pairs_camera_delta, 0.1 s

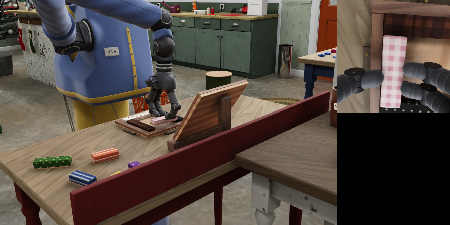R -20 17 1451, -1 96 27, -66 -21 72, 23, tips 0 -25 160, 15 21 161, -15 21 161. Base. Camera 524, -4 -95 -32

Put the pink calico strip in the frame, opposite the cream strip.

position x=+2 y=+3 z=+2 rotation rx=+0.6 ry=+0.4 rz=-0.5 grip=-15 thumb thumb_x=+0 thumb_y=+11 thumb_z=-6 index index_x=+0 index_y=-8 index_z=-3 middle middle_x=+0 middle_y=-9 middle_z=-5 | base forward=+0 left=+0 turn_left=+0.0
